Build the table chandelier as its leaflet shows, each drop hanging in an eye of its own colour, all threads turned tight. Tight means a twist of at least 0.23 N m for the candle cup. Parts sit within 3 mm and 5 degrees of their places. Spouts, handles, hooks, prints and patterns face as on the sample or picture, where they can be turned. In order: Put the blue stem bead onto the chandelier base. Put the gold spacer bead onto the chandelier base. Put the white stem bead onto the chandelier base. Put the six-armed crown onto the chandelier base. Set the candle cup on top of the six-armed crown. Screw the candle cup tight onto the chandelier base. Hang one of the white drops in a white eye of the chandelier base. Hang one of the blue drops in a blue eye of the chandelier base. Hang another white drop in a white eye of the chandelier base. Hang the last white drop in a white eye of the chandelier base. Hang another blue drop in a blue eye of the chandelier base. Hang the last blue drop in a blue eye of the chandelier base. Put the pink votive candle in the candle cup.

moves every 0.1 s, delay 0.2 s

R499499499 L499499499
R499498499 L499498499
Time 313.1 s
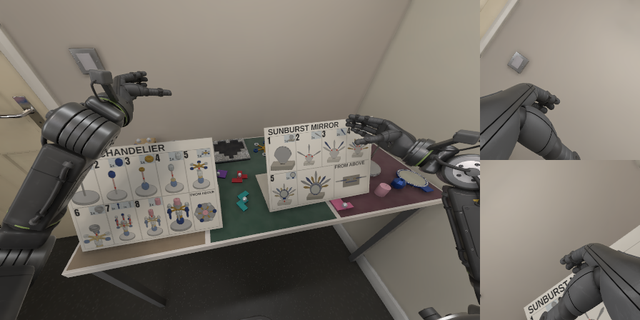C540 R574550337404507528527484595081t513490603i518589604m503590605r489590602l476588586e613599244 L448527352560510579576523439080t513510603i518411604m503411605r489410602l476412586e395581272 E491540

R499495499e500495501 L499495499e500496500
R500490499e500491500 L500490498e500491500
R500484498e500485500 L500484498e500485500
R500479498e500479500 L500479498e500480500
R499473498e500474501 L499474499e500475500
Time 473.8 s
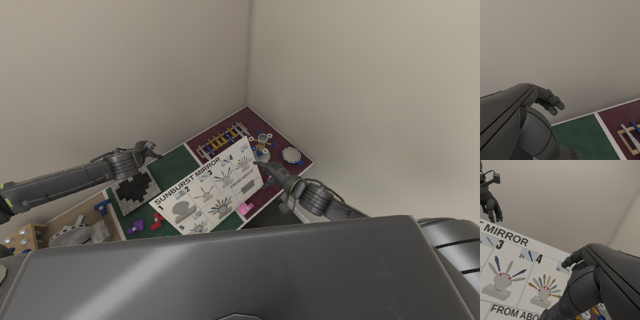C561 R518628306449583525465454582055t512493604i513585605m505537562r492534555l483532550e611596234 L417635334534587535571500430059t512497604i521425606m505425605r492466556l483468550e376563252 E495561

B496508506
B492517513
B486529523
B481540531
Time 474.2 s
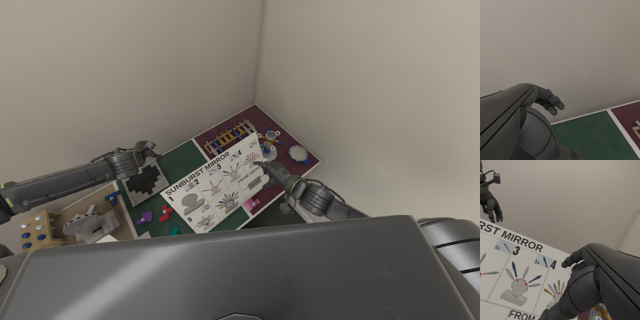C561 R518629305449582524466454582055t512493604i513585605m505537562r492534555l483532550e609596232 L417634334534587535571500430059t512497604i521425606m505425605r492466556l483468550e374563251 E495561

B476548537
B473554542
B471558544
B470559545
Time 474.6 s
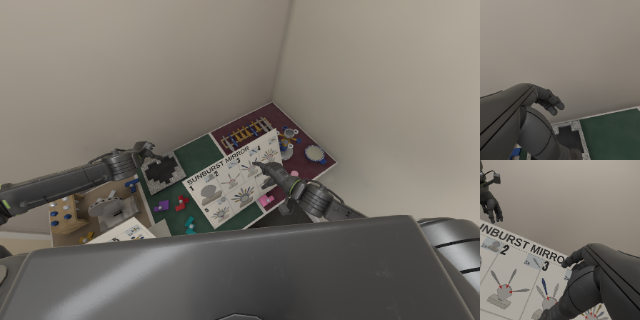C561 R517628304449582524465454582055t512493604i513585605m505537562r492534555l483532550e608596231 L416634333534587535572500430059t512497604i521425606m505425605r492466556l483468550e373563249 E495561

B471557545
B473553542
B476547537
B480540531
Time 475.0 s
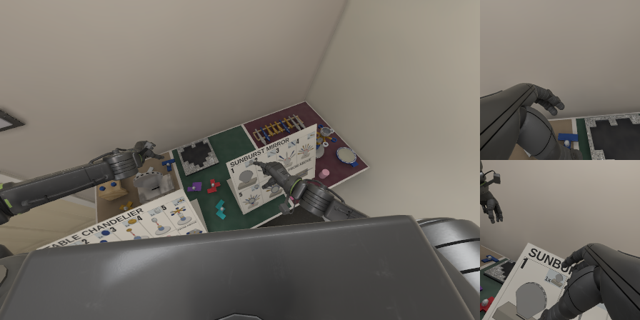C561 R518628305449583524465455582055t512493604i513585605m505537562r492534555l483532550e610596232 L417635333534587535571500430059t512497604i521425606m505425605r492466556l483468550e375563250 E495561

B486530524
B491519515
B496508507
hold
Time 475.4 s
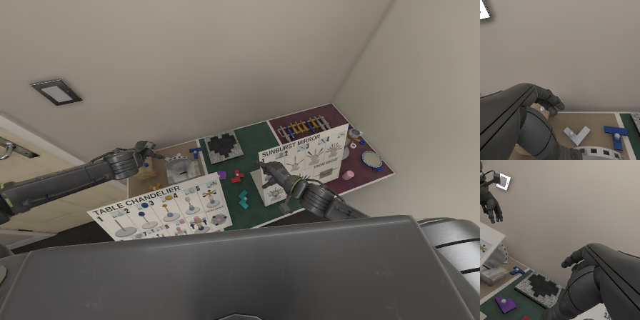C561 R519628305449583525465454582055t512493604i513585605m505537562r492534555l483532550e612596233 L418635334534587535571500430059t512497604i521425606m505425605r492466556l483468550e376563252 E495561

hold
hold
hold
hold
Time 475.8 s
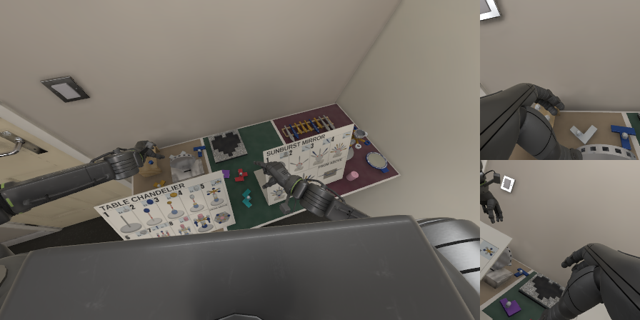C561 R518629305449582524466454582055t512493604i513585605m505537562r492534555l483532550e609596232 L417634334534587535571500430059t512497604i521425606m505425605r492466556l483468550e374563251 E495561

hold
hold
hold
Li499499500
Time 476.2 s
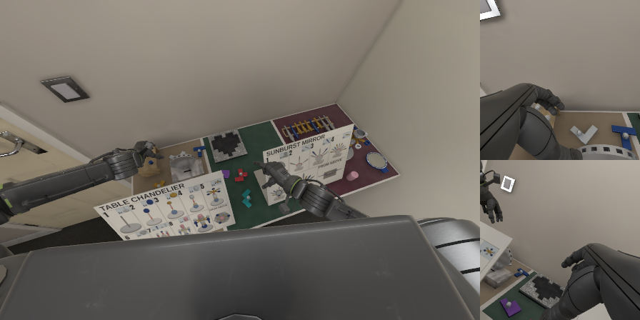C561 R518628305449583524465454582055t512493604i513585605m505537562r492534555l483532550e610596233 L417635334534587535571500430059t512497604i521425606m505425605r492466556l483468550e375563251 E495561

Lt500501501i498497500m500505499
Lt500506501i496493500m499521492
Lt500510500i494489499m499533477
Lt500512498i494489498m500532465
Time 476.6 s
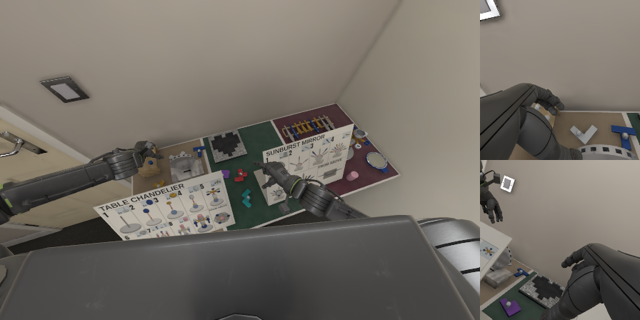C561 R518629305449583524466454582055t512493604i513585605m505537562r492534555l483532550e609596232 L417634334534587535571500430059t512497604i520424606m505426605r492466556l483468550e374563250 E495561

Li497493498m500518470
hold
Li499499500m501502493
Lm500501495
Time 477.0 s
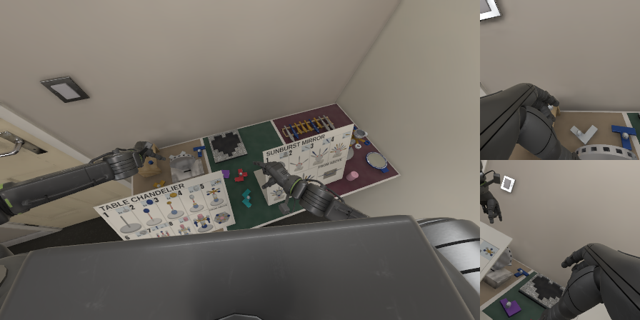C561 R518628305449583524465454582055t512493604i513585605m505537562r492534555l483532550e610596232 L417635334534587535572500430058t512508603i514412604m504462572r492466556l483468550e374563251 E495561

Lm500500496
hold
hold
hold
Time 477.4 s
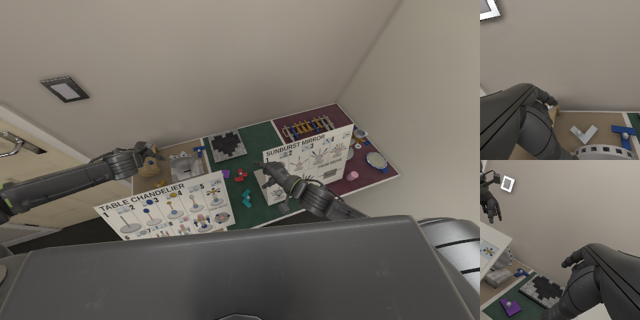C561 R518628305449583524465454582055t512493604i513585605m505537562r492534555l483532550e610596232 L417634334534587535571500430060t512510603i513411604m505463563r492466556l483468550e374563251 E495561

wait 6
L495505501500498500500t500490502i499503501
L489511505501495500500t500484502i499509502
L477521509502490500500t500483501i500512501
L467528513503485500500t500488500i500512500
L457532516504481500500t500489500i500510500
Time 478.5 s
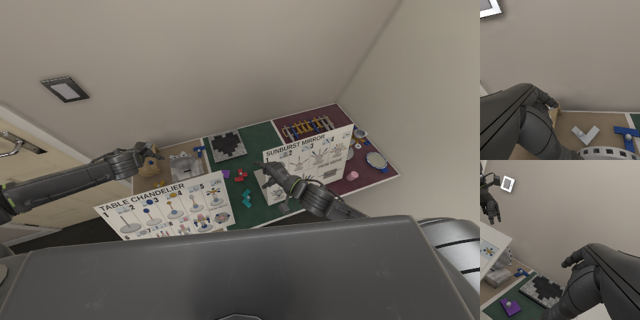C561 R518628305449583524465454582055t512493604i513585605m505537562r492534555l483532550e610596232 L415636335533587536573500432047t512500605i512417606m505463563r492466556l483468550e375564251 E495561

L451533516504478500500t500493500i500511500
L447532516504476500500t500493500i500512500
L445529515504475499500t500497500i500505500e511518514
L443527515504474499500t500498500i500504500e512516515
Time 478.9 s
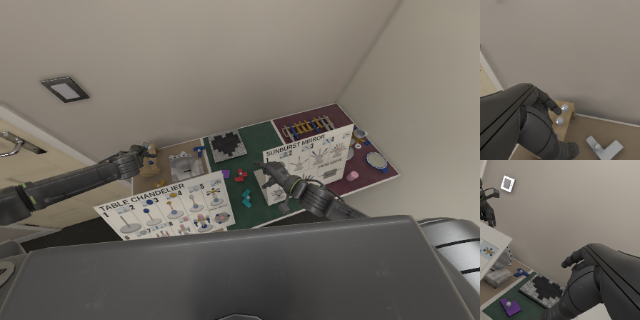C561 R518628305449583524465454582055t512493604i513585605m505537562r492534555l483532550e610596232 L404645339527586543583501445029t512488605i512429606m505463563r492466556l483468550e377569253 E495561

L441525515504474498500t500498500i500505500e514516518
L442523517503476498500t501487498i502516497m500500498r500500498l500499499
L446523519503478498500t500497499i500504499m500500499r499500500l500499500
L460521518502483498500t500501500i500497500
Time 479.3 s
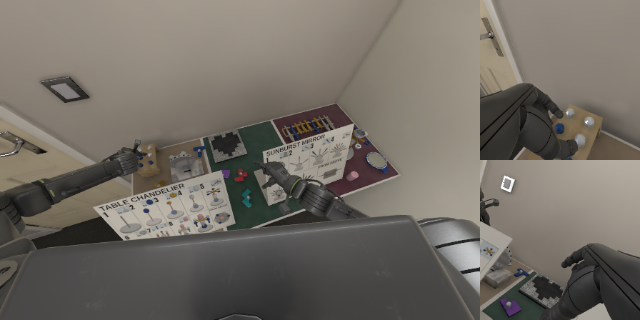C561 R518628305449583524465454582055t512493604i513585605m505537562r492534555l483532550e610596232 L384655346514583553596501472020t512484605i513438606m505463563r492466556l483468550e380574258 E495561

L475519516502487499500m500500501r500500501l500500501
L488513510
hold
hold
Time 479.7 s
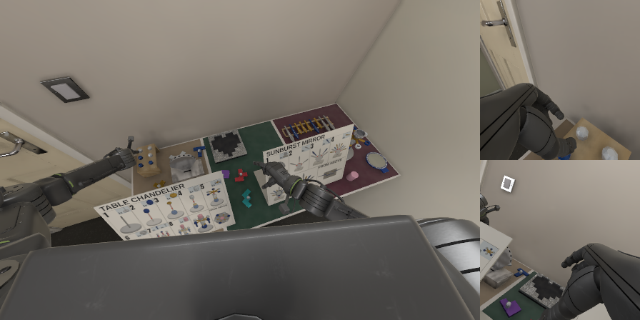C561 R518629305449583524465455582055t512493604i513585605m505537562r492534555l483532550e610596232 L372661351507582557599500488018t512482604i513440605m505463562r491466555l482467550e386580264 E495561

L500500500
hold
hold
L501505504500499500500
L501511508
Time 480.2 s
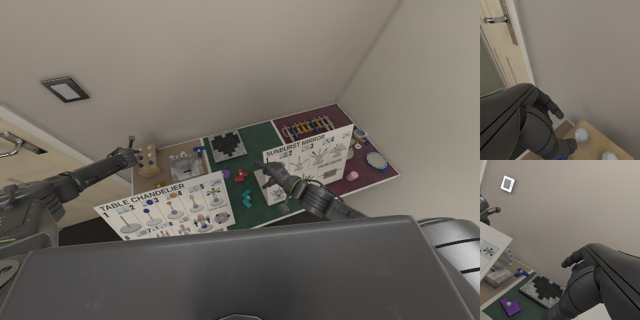C561 R518629305449583524465454582055t512493604i513585605m505537562r492534555l483532550e610596232 L371663353505582557600500491019t512483604i513438605m505463562r492466556l482467550e389582266 E495561

L501516512
L501518514500499500500
L502517513
L502515511500499501500
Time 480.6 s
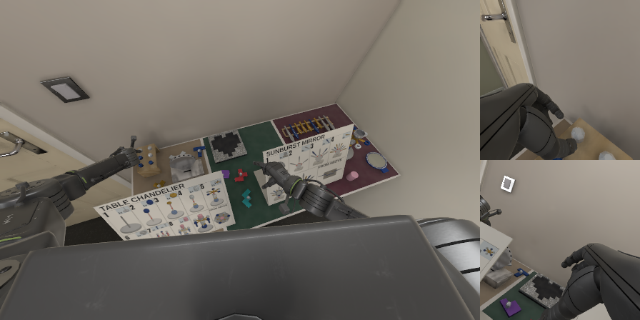C561 R518629305449583524465454582055t512493604i513585605m505537562r492534555l483532550e610596232 L371666355505582557600500492019t512483604i513438605m505463562r492466556l482467550e392585269 E495561

L501510507
L501505503
hold
hold
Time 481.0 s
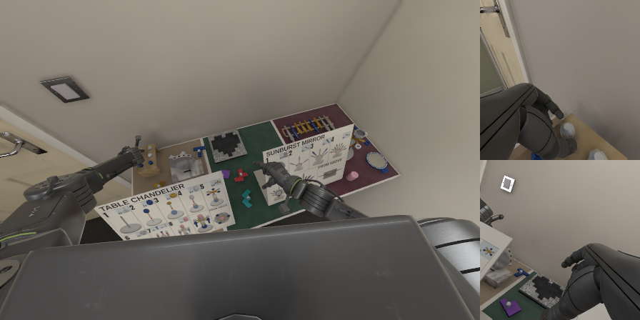C561 R518629305449583524465455582055t512493604i513585605m505537562r492534555l483532550e610596232 L371671358504582557600500493019t512483604i513438605m505463562r492466556l482467550e400589274 E495561

hold
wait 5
Lt500495500i499504500
hold
Lt500495500i500505500
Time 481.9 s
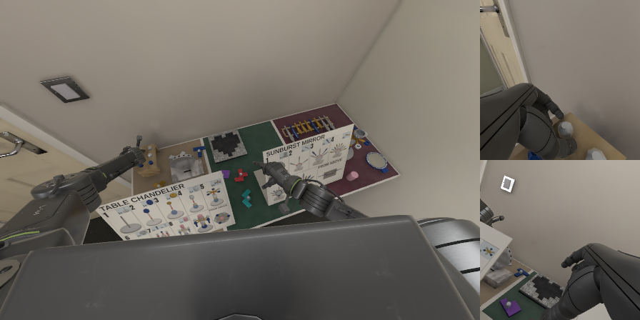C561 R518629305449583524465454582055t512493604i513585605m505537562r492534555l483532550e609596232 L371672359504582557600500493019t512483604i513438605m505463562r492466556l482467550e401590274 E495561

Lt500496500i500505500
Lt500496500i500505500
Lt500496500i500505500
Lt500496500i501505500
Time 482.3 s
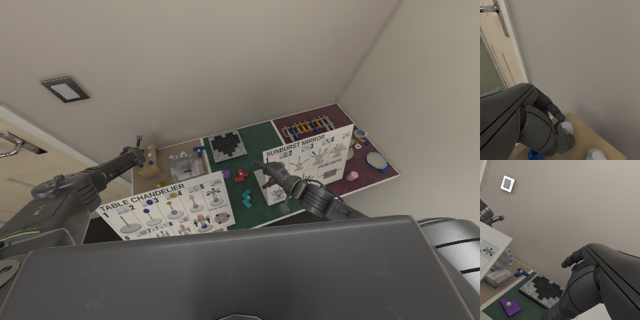C561 R518629305449583524465454582055t512493604i513585605m505537562r492534555l483532550e609596232 L371672359504582557600500493012t513478604i513443605m505463562r492466556l482467550e401590274 E495561

Lt500499500i500502500
Lt501495498i501506498m500500499r500500499l500500499
Lt501490497i501510497m500500497r500500497l500500498
Lt501488496i502511496
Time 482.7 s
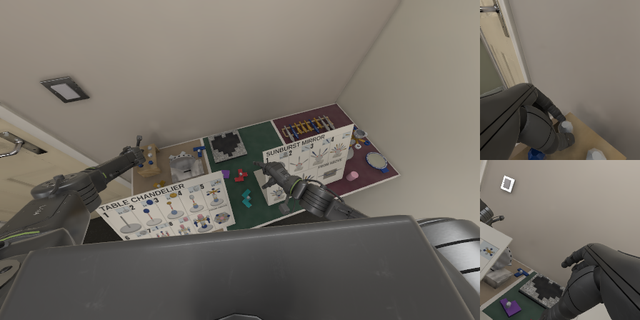C561 R518629305449583524465454582055t512493604i513585605m505537562r492534555l483532550e609596232 L371672359504582557600500493008t513476605i513446606m505463562r492466556l482467550e401590274 E495561

Lm500500497l501500498
R501498503 L501494498t501488497i502511497m500500497r500500498l501500498
R502496511498502499500 L501486498r500500498
R504492524497504498500 L500474498m500500497r500500498l500500498
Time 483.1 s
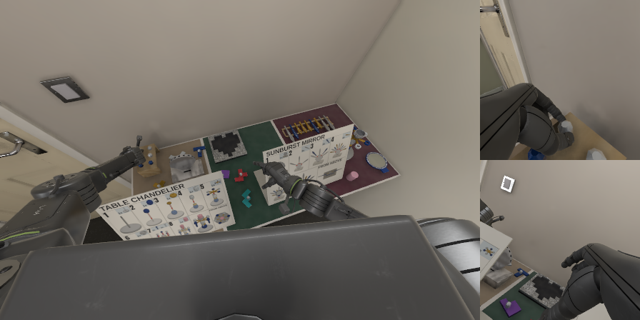C561 R518629305449583524465454582055t512493604i513585605m505537562r492534555l483532550e610596232 L371672359504582557600500493006t513475604i513447605m505463559r492466553l482467548e401590274 E495561

R506486539495506498500 L500462499e472475490
R509476550493508497500 L501453499500501500500i501512496m500500498r500500498l500500498
R511466555491510497500 L503447499500503500500m500500498r500500498
R512458555489511497500 L508441498500507500500
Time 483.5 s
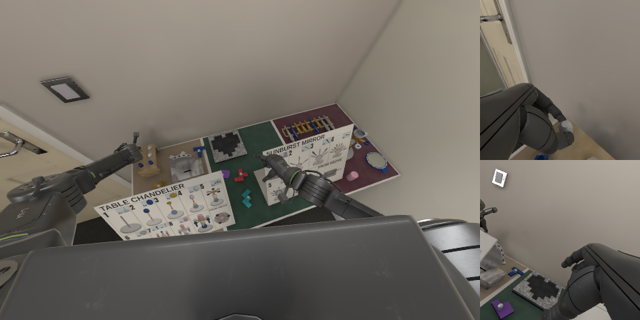C561 R519626313451584523468458585055t512493604i513585605m505537562r492534555l483532550e610596238 L371664359503582557600501493006t513474604i513447606m505463556r492467551l482467546e395586272 E495561

R515455552487512496500 L514435498500512499500m500500498r500499498l500499498
R516466553484512496500 L522432497500517499500e470461476
R516487557481511495500 L529431497500521499500e473460475
R514507561480510496500 L536434497500524500500
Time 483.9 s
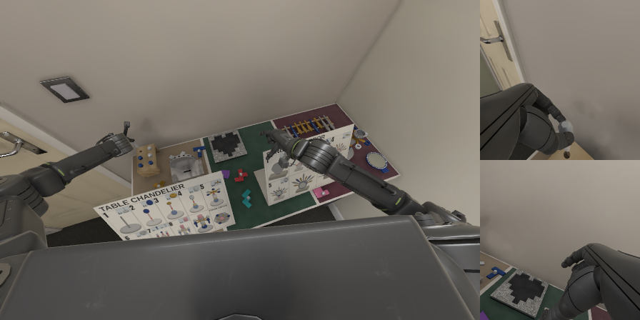C561 R522616328456588519476468592055t512493604i513585605m505537562r492534555l483532550e609594255 L373649359506582557599501488006t513474604i513447605m505463554r492466549l482467544e385575266 E495561

R512520562481508496500 L542438497500526500500m500499499r499499499l500499500
R510523555484507497500 L550444497500526500500
R508520543488505498500 L556451497501527499500
R506515529 L563460496501526499500
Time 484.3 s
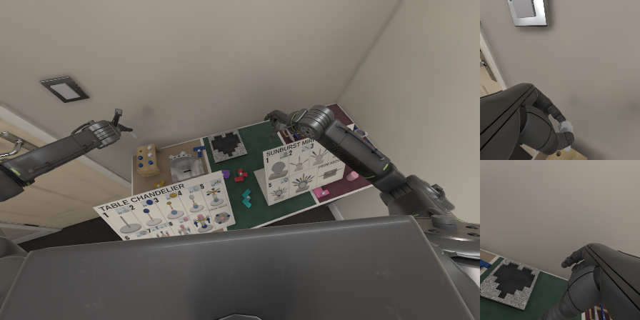C561 R528616348462592503486491599055t512493604i513585605m505537562r492534555l483532550e604593271 L385626358521582553593500463007t513475604i513447605m505463553r492465547l482465543e378564259 E495561

L569471496501526499500
R502504506499501500500 L571482496500524500500e503497510
L571492496500523500500e506502515
L562498497500519500500e507503517
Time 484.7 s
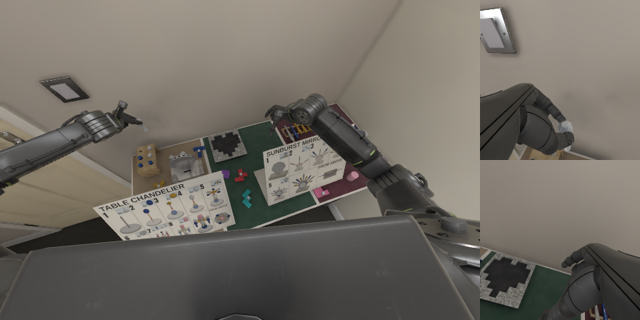C561 R529621357463593496490500599055t512493604i513585605m505537562r492534555l483532550e598593279 L404615357535582546579500439007t513474604i513447605m505462552r491465547l482465543e375559256 E495561

L550502497500514500500
L534502498500509499500
L520501498
hold
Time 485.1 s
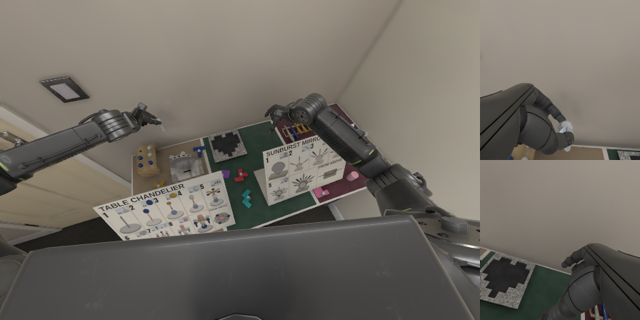C561 R529621358463593496490500599055t512493604i513585605m505537562r492534555l483532550e597593279 L422614356543582538566500425007t513474604i513447605m505462552r491465547l482465543e377560260 E495561

hold
L502499498500501500500
L501499499
hold
hold
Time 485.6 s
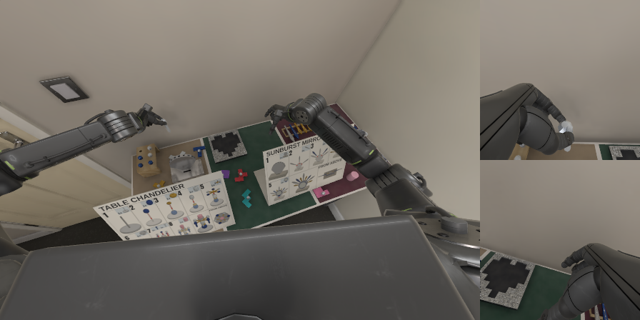C561 R529621358463593496490500599055t512493604i513585605m505537562r492534555l483532550e597593279 L426614355544582537564500423007t513474604i513447605m505462552r491465547l482465543e378560262 E495561

B500500502
B500500509
B500500519
B500500529
B500500538
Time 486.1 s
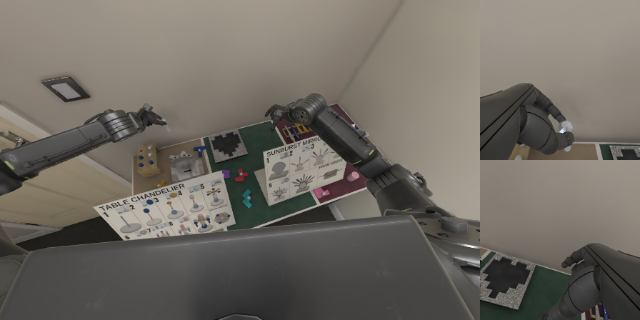C561 R529621358463593496490500599055t512493604i513585605m505537562r492534555l483532550e597593280 L426614355545582536564500423007t513474604i513447605m505462552r491465547l482465543e377560261 E495561

B500500547
B500500555
B500500563
B500500569
